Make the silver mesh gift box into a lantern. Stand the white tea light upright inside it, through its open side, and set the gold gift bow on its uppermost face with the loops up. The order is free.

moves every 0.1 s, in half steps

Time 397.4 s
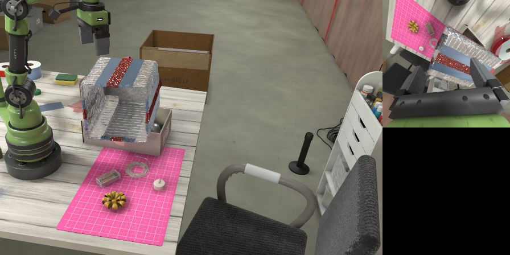C533 R433596493500600500438500578094

hold
R506504499502506500500
R518508496504516499500
R531516493508532500500
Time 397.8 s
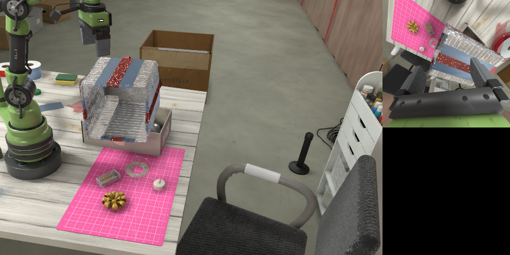C533 R435597493500600501442499582094

R547524491515548501495
R557530489519558502500
R563534490525566502494
R565536487528568504500
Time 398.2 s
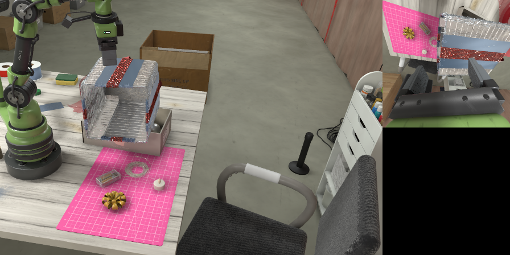C533 R444602491501599513472488595087

R567536487530570504500
R568536484530570505500
R568536482530570505496
R569536480528570504500
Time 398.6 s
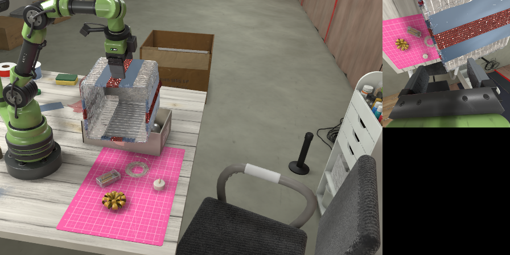C533 R456608488506596529513471595083

R570536476526572504497
R574538473523572503500
R577542468521574501500
R579546468519574502500
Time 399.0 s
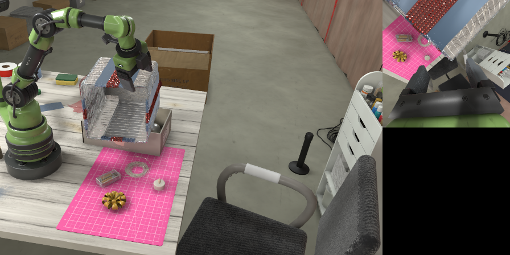C533 R468615484518592536551460576080

R580550465517574502495
R578556466517574502500
R576560466519574502500
R569568468523572503500
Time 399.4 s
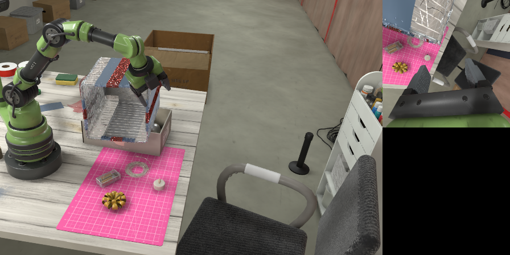C533 R481624478531588535578455543075

R563576469526570506496
R551584472531568509500
R539590475536566512497
R525594476540562515500
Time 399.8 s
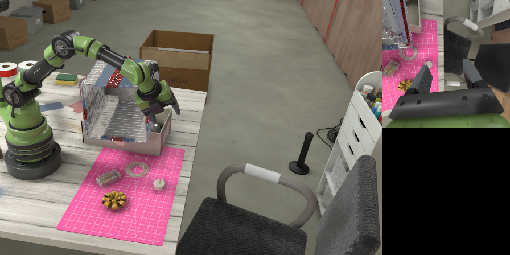C533 R490639473540584537590456501068

R513598475545558518500
R501598475548556520500
R492596473548556520495
R485596471546556520500
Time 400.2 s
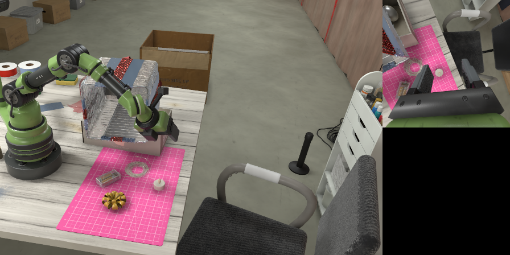C533 R490655469545577545588472461063

R482594467544556521500
R480592468541552517500
R480584468534548515500
R484574473527538512500
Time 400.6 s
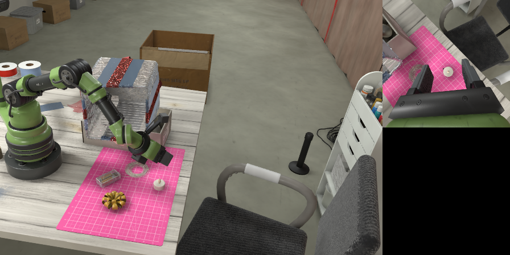C533 R487670464552571548573493432063

R487564478518528508500
R493546485512518506500
R496526493
hold
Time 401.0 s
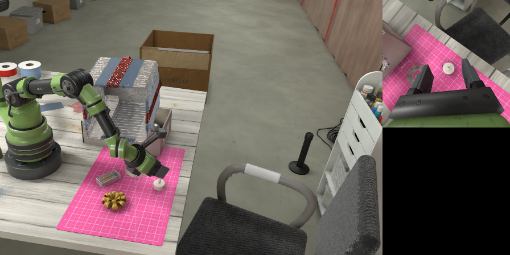C533 R485678461554569547565500424063

hold
hold
R503524503
R506550509498498500500
R511574512
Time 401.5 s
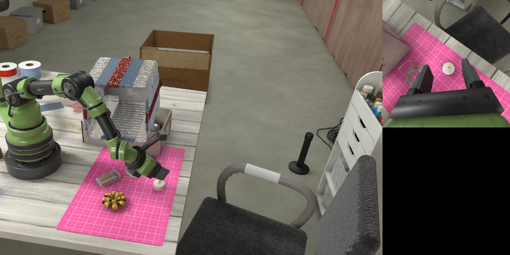C533 R486681462554569547566500425063

R513580513
R513572513
R509556512
R506534507
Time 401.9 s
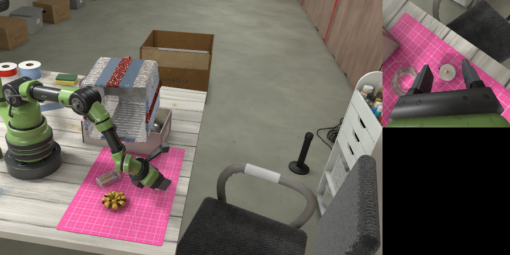C533 R488693464554570548566500425063

hold
hold
hold
R500500500500500500468
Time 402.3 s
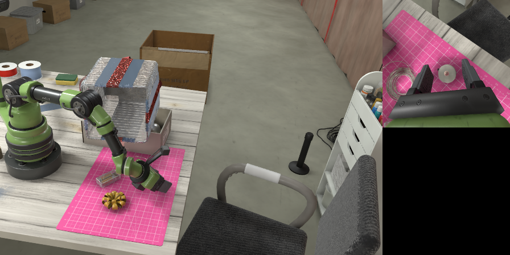C533 R488695465554570547566500425063

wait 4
R500500500500500500494
hold
hold
R500482498
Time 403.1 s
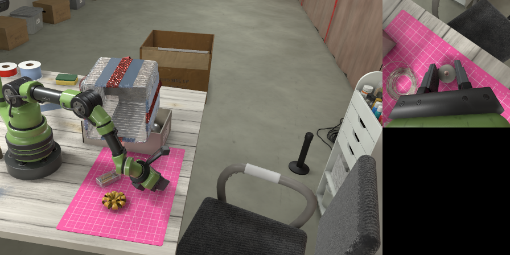C533 R488695465554570547566500425036

R496462499
R485430499500494498500
R472412502500484498500
R455416518500464500500
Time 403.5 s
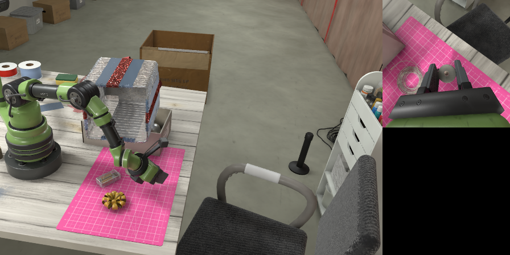C533 R486686464553570548568499427036

R444430535500446502500
R433448546500434502500
R426454546500430502500
R416456538500430502500
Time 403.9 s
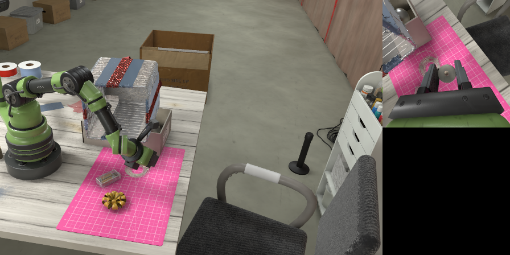C533 R476675471534570563588499453036

R410456529498430502500
R399460523498432502500
R394466522498434502500
R395474524500444502500
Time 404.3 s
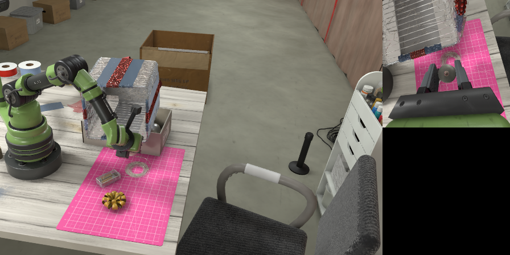C533 R460668475508571570599499490036

R405480526502456502500
R427488529504474501500
R451494530
R474498522
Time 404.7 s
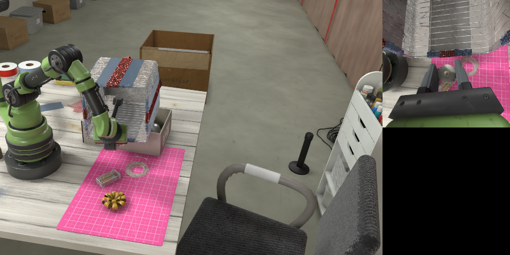C533 R447666480494570571600499509036

hold
hold
hold
R498500519500502500500
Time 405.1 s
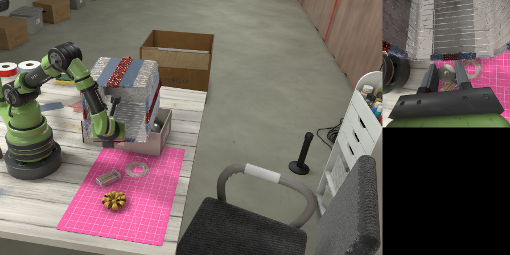C533 R445666481493570571600500510036

R499498539
R501498566
R502498580502502502500
R502500588
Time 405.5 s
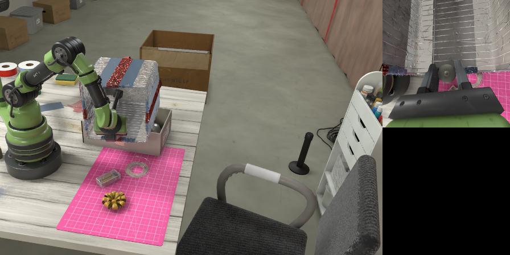C533 R446665492494570572600500508036

R500500588
R500502580
R501504566
R500508547
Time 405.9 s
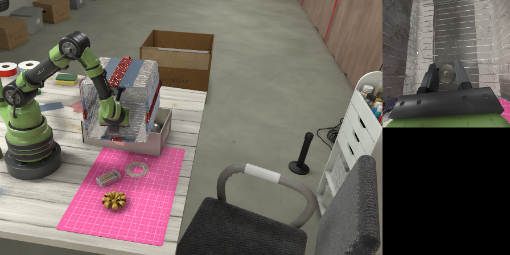C533 R446666505494569572600500508036

R501512531
R500514518
R500514510
hold
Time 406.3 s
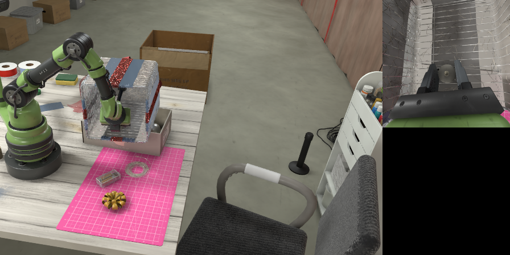C533 R446668508494569572600500508036

hold
hold
hold
R500500500500500500527
hold
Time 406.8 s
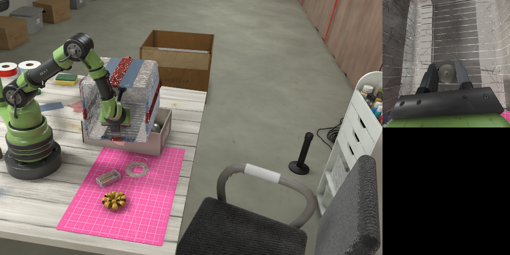C533 R446668508494569572600500508048

hold
hold
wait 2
R500492482
R501482461500500500504
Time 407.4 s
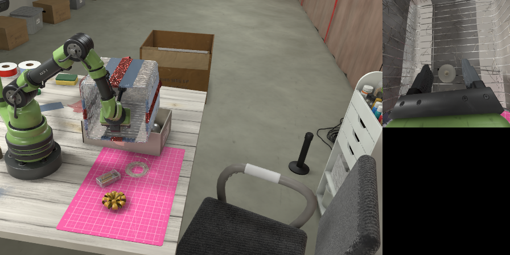C533 R446668508494569572600500508063

R503480432
R502486409500500498503
R500494393
R497498386498496498504
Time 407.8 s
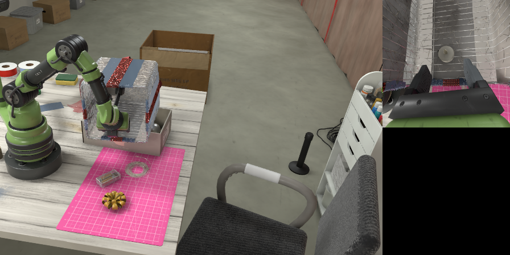C533 R446665494495569572600499508070

R499500387492480494500
R503500395486464485503
R510502409481448478500
R513504421476442475504
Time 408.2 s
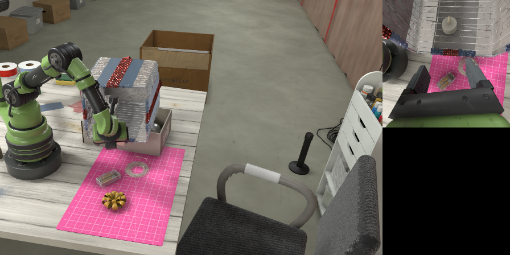C533 R446665476488574567597493524077

R516506429473438473500
R518506428469436472503
R520512426469436472500
R521516423468436475504
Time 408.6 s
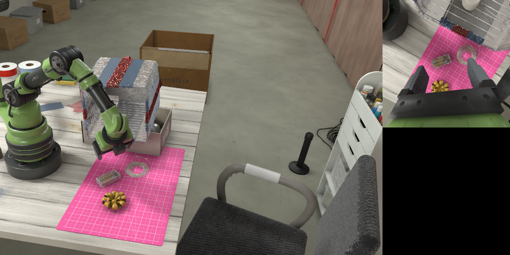C533 R449666464480586548580486559084

R523522421468436477500
R525524420468436477503
R524526425470436478500
R523526429473436480500
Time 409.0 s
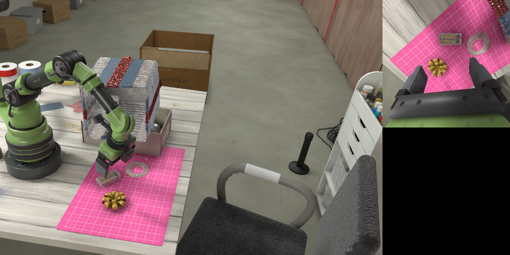C533 R453670451479595524551490585091

R521532440476442485500
R517538451479448488500
R511544467484464491500
R506546480490476494500
